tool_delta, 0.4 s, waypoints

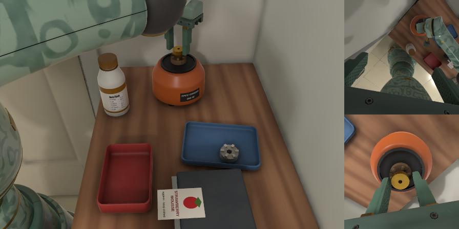R 9 393 653, 1 100 -1, -82 1 58, 38. L -129 -82 717, 6 100 4, 54 0 -84, 110. Camera 1339, -1 69 72, 100 1 0

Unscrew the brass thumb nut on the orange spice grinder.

R501501500500501604500 L500500500
